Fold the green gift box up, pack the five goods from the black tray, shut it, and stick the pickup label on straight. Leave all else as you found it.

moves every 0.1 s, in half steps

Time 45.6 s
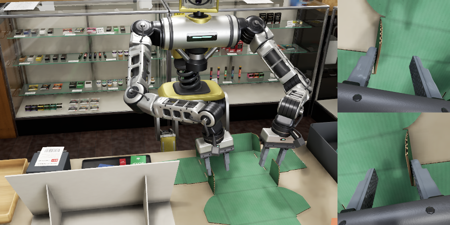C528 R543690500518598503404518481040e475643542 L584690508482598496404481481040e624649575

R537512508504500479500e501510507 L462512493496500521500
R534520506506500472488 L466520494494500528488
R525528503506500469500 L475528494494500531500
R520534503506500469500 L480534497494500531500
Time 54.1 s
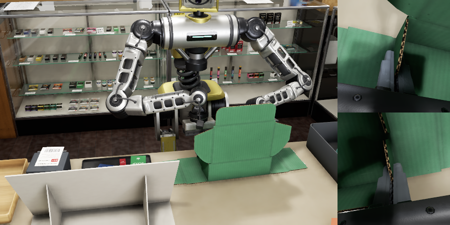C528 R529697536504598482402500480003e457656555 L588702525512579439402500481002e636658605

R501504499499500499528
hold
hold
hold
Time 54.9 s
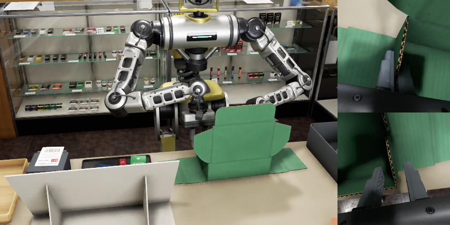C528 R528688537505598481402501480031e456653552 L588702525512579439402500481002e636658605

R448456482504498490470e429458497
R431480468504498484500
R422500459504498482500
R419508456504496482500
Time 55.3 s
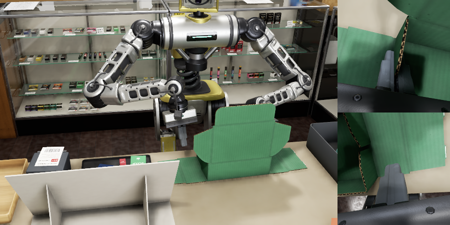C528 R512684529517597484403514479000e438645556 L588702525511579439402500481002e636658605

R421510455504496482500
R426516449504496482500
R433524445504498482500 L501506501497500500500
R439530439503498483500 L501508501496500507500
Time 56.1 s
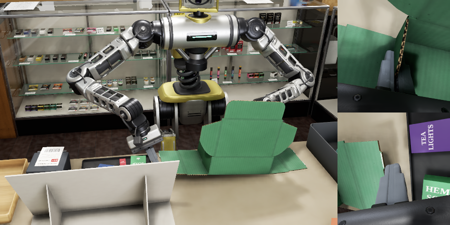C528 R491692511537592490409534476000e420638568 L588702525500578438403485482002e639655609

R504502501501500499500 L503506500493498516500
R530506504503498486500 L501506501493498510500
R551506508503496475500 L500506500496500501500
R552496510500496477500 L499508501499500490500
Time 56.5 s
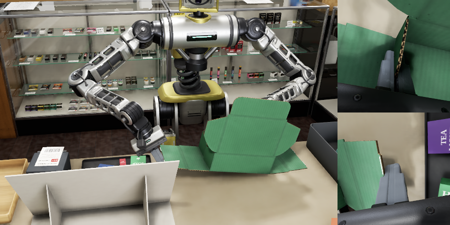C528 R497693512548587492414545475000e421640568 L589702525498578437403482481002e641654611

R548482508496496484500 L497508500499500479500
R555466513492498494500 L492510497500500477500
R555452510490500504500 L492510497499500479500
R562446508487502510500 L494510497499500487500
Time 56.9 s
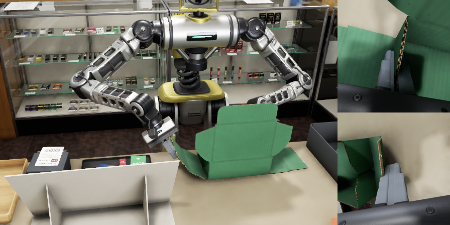C528 R509684514550586487415545472000e424641567 L588702525511579439402499481002e636658607

R571450505484504513520 L496510499497502494500
R571468505484504510500e549510456
R569488504484504507520e549514465
R565506503487502501500
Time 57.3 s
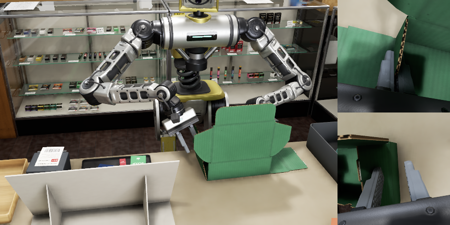C528 R524678516543586475412536470032e434644558 L588702525512579439402500481002e636658606

R564518504487498496519 L499510499
R554530503487496493500
R547532501487496490512
R538534499489500497500
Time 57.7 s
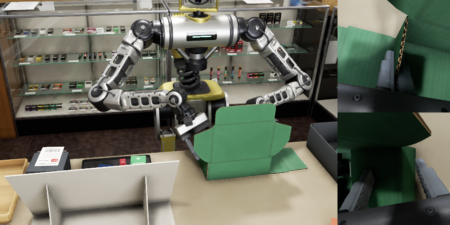C528 R535684516548582468414537465063e441650558 L588702525512579439402500481002e636658606

R528536500490504507496
R514540497487510518500
R501546496487516527490
R494550497487518530500
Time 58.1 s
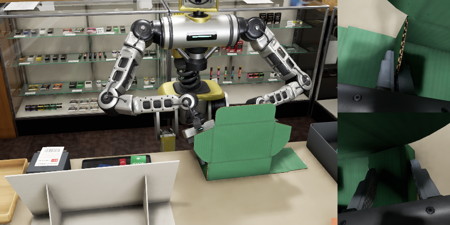C528 R537692516533583456407520470049e449655557 L588702525512579439402500481002e636658606

R492554500487518530485
R484544499489518528500
R484532501494514523483
R480508497497508514500
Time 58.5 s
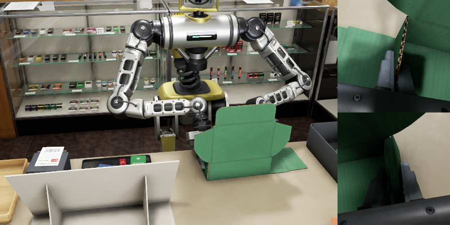C528 R535698516512583446402502480022e457659558 L588702525512579439402500481002e636658606

R482496499501502507490
R483494497501500504490
R490496496500500503491
R493500496500500503493
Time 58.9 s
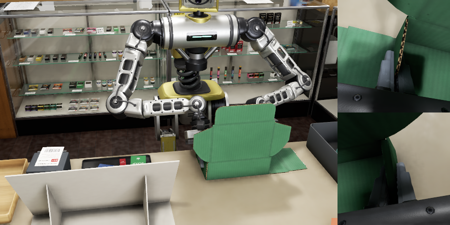C528 R533697516511584446402501481011e456658558 L587702525511579439402499481002e636658606

R497500497499500501495
R497500497499498501495
R497498497500498500495
hold
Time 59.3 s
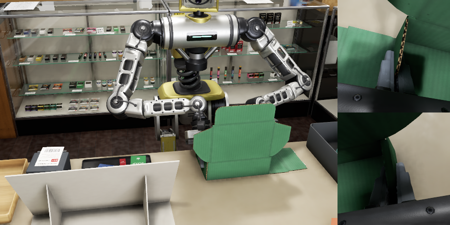C528 R532697516510584446402500482010e456659557 L587702525511579439402500481002e635658606

hold
R499498499
R496502499499496504511
R487508496496496518500e508492486
R482516496494498525500
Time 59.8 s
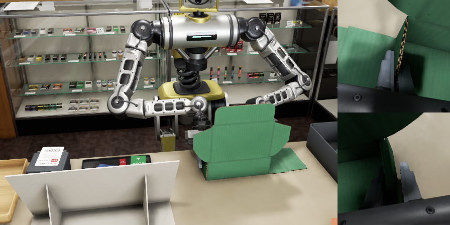C528 R531698515505583445402493481021e458658556 L587702525511579439402500481002e635658606

R489522497497498517500
R489534497501500507500
R489544497
R490544499
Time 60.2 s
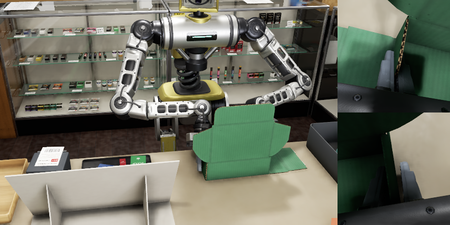C528 R531701515501582443403488480021e459659556 L587702525511579439402500482002e635658606

R490538499
R490536499
hold
R493522496497500500504
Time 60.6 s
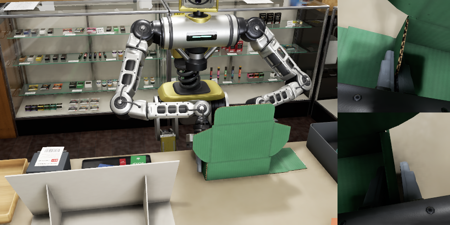C528 R531702516501584445403488480021e460659556 L587702525511579439402500482002e635658606

R497502497500496489500
R500488497500494483500
R499490496497494489500
hold
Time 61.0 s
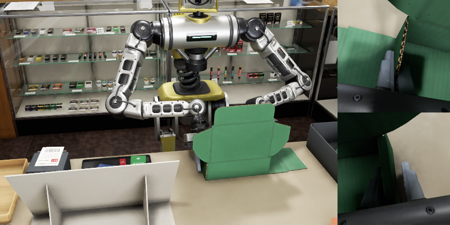C528 R531700515510584447403497477025e455658557 L587702525511579439402500482002e636658606

R503498500
hold
hold
hold
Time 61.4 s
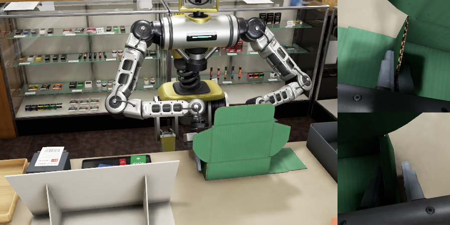C528 R532700515510584446403497476025e455658557 L587702525511579439402500482002e636658606

R496504499497506511489
R492506497496510521500
R497504497497506517500
hold
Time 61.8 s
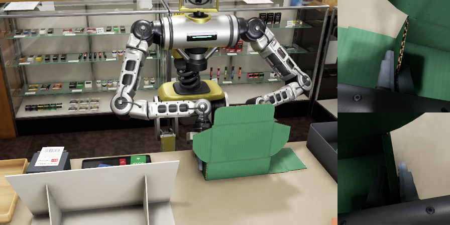C528 R531700516500583444403487480016e460659556 L587702525511579439402500482002e636658606

R494510497500502503497
R494518497
R494530497e499500501
R494540497
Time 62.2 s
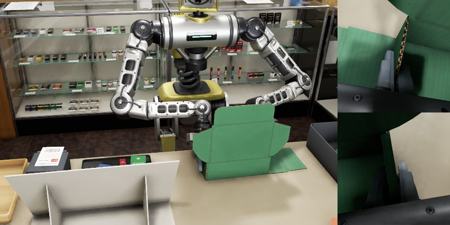C528 R531701515501583444403488481016e460659556 L587702525511579439402500482002e635658606

R493538499
R493534499500500506507
R494532497499500507506
R494532497
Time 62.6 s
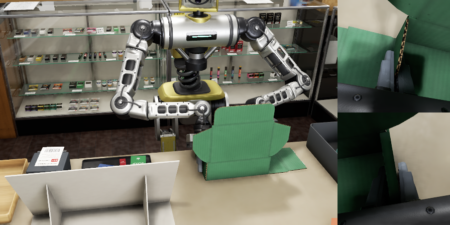C528 R531702516501583445403488481016e460658556 L587702525511579439402500482002e635658606

R494532497499500504500
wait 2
R494532497497500506510
R494532497497500506503
hold
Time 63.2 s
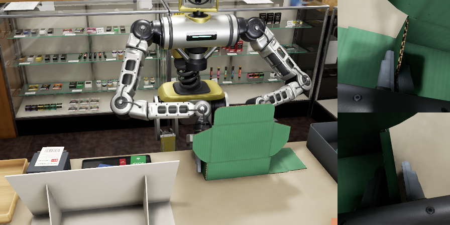C528 R531702516500584445403488481019e460659556 L587702525511579439402500482002e635658606

R494526497496500501505
R499506499499496490500
R500488500499492482500
R500484497496494484500
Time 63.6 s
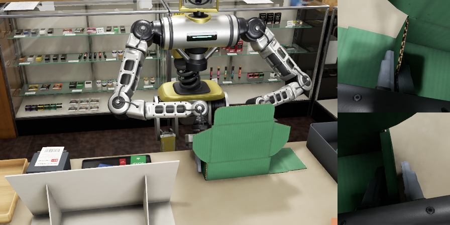C528 R531701516507585447403494478024e456658557 L587702525511579439402500482002e636658606

R501490499
hold
hold
hold
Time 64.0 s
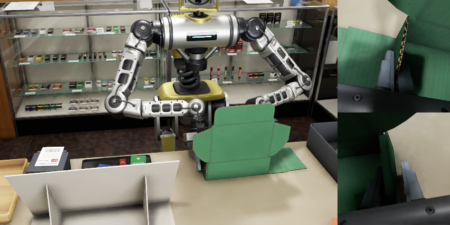C528 R531700516510584446403497477024e455658557 L587702525511579439402500482002e636658606

hold
R503502500500504497476 L504506499
R504504501501508496500 L504500499497498500522
R503502500501506496500
hold
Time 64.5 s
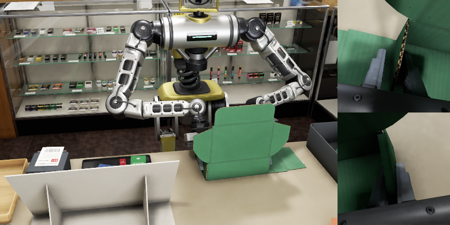C528 R532700516510584446402500481010e455659558 L588702525511578439402499481024e636658606

hold
L500496503499500499500
L496466527e514488503
L492434548
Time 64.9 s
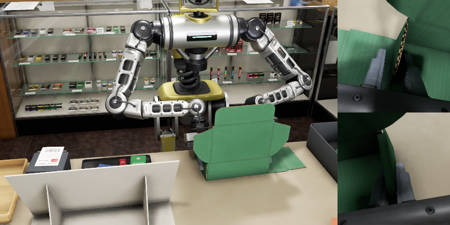C528 R532700516511584446402500481009e455659558 L587699527512578438402500481024e637657607

L490414550
R499502496 L496412533501500501476
R487502479500502500500 L514448491511504508500
R473502459500504500500 L532490450521510516500
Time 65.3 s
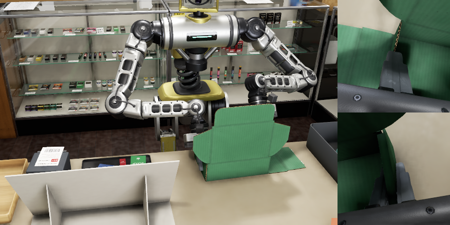C528 R531700514510584446402500481009e455658558 L587683533509580441402498483000e641653606

R469502449500506500500 L541506431523512520500
R466502449500506500500 L542506432523512520500
R467502451500504500500e486482489 L544508436523510520500
R467502448500504500500 L545510441524510521500
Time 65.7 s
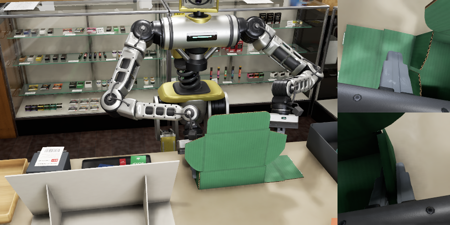C528 R524700503508584446401500485009e451655556 L597685519492589456402486489000e644647600

R469502449500506500500 L549518450524512521500
R470502453 L556524463521512521500
R480502472501502493500 L562530474521510521500
R490502490501502484500 L562532483521510518500
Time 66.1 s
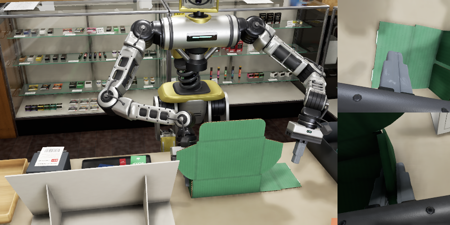C528 R518700494509584446401502487009e449653555 L609689510473593473405471494000e642644594

R496502501501502482500 L538520490514506511500
R497502500501500482500 L513506496504502504500
R499502501501500482500
R499502501503500483500 L496502501499500501500
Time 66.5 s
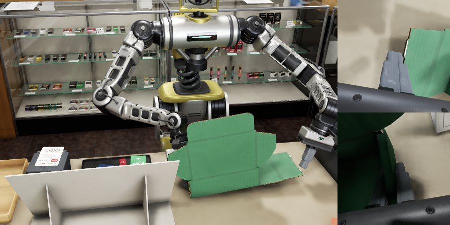C528 R517700493520582447402516488009e444653558 L614692509467592480406465495000e641644591

L475506497499502513500
L450508493497504525500
R503502500499500510500 L446498494494504523500
R507504501497500520500 L450482496490504513500
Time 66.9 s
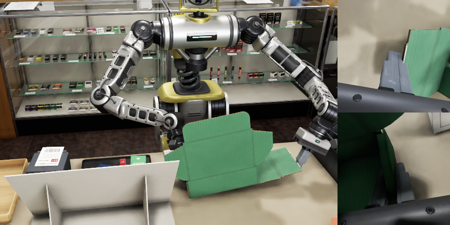C528 R516700493519583447402515488009e443652558 L607692508455587478411454497000e639647592

R517506503497500523500 L443468494492502503500
R514506503499498521500 L443454494492500494500
R510506501500498511500 L438446492490498487500
R506506503500500503500 L432452489489496483520e490488473
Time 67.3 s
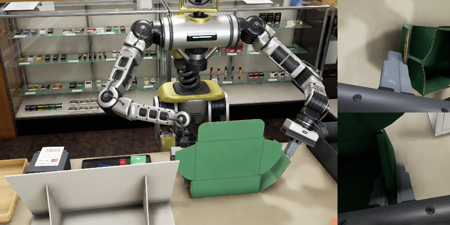C528 R518700493507583445401500488009e449653555 L595683506458586472410456501000e639646590

L431468485487496484500
R504506501 L431490485487498490526
L436508485487500496500
L439518485487500501519
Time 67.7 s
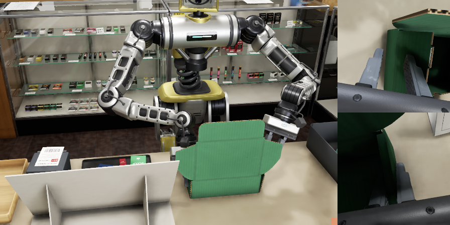C528 R518700493506583445401500488009e449653555 L580679503466586463407464503031e634647585

L445528487487502504500
L453532487486504506513
L463534489487500499500
L475536492490496490495
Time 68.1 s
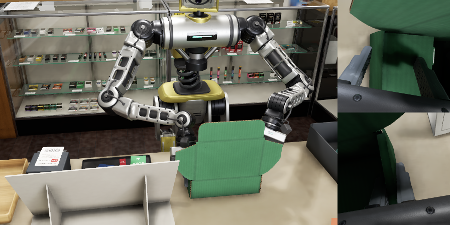C528 R518700493506583445401500488009e449653555 L570685500465582455407464507063e629653585

L489540494493490479500
L501546499496484470490
L506546500494482469500
L507550501494482469485
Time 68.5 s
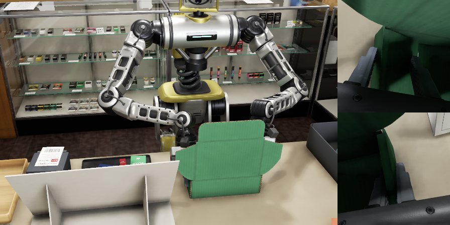C528 R518700493506583445401500488009e450653555 L569694500486584448402482499048e623656583

L514542503497482472500
L513532504500486477490
L520508503501492484484
L520496503
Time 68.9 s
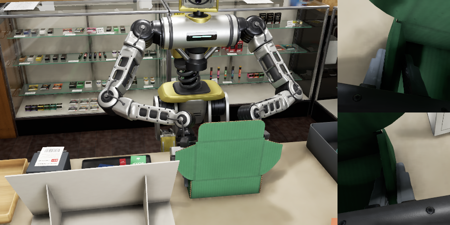C528 R518700493506583445401500488009e450653555 L572698500505583445401499489025e619658582

L518494501503498497490
L511498500503500497490
L508500500501500496490
L507502499501500496490
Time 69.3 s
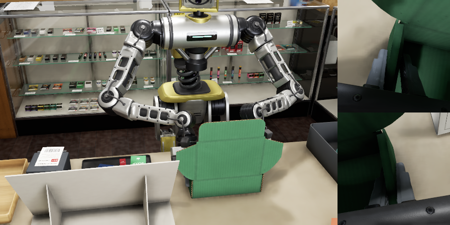C528 R519700494508583445401501488009e450653555 L573697500505584446401498489020e620658582

L507502499501500496490
L506502500501500496490
hold
hold
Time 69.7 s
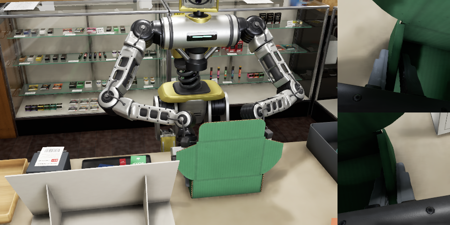C528 R519700494507583445401501488009e450653555 L573697500504584446401498489017e620658583

L504496499
L504492499
L503492500
L501496499500500497492
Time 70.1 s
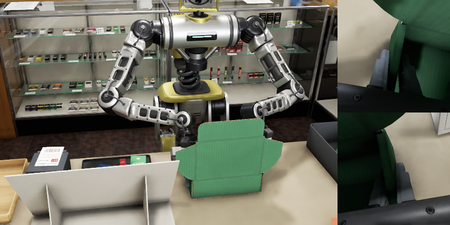C528 R519700494508583445401501488009e450653555 L574696501505584446401499488015e620657582

L501498499500500497493
L501498499500500497493
L500498500500500497494
L500498500499500499494
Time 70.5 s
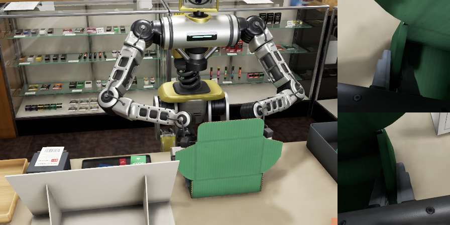C528 R519700494508583445401501488009e449653555 L574696501506584446401500488010e620657582

L499498499500500500495
L499498499500500500495
L499498499499500501495
hold
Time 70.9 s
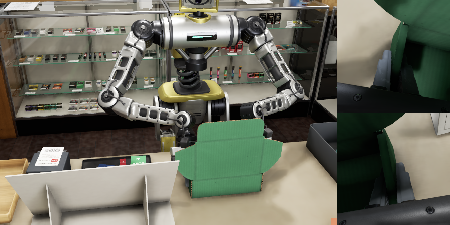C528 R519700494508583445401501488009e449653555 L574696500507584446401501488009e620657582

L500502500500500500510
L504512501500500486504
L510524501503500475500
L507530501503500480500
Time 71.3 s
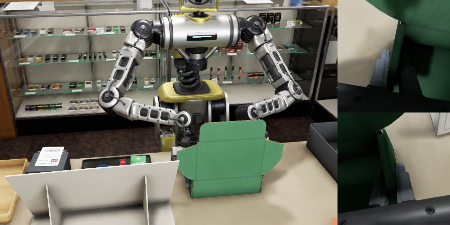C528 R519700494507583445401500488009e450653555 L575698500516583447401512488015e618657580

L506536500
L506548503e497506503
L504550501
L506540503
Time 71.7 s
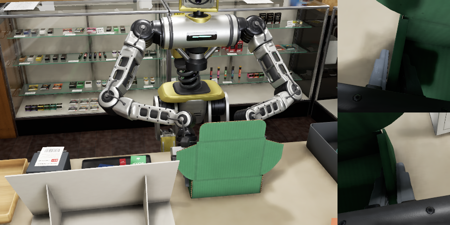C528 R518700494507583445401500488009e450653555 L575702500516583446401512488016e617658580

L504538504504500496505
hold
L504534501501500496510
hold
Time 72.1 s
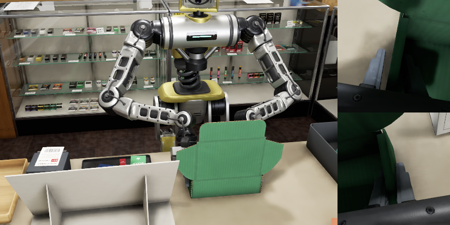C528 R518700494507583445401500488009e450653555 L575702500516584447401512489026e617658580

L504534501
L504532501
L506526500499498499500
L501508499496502510500
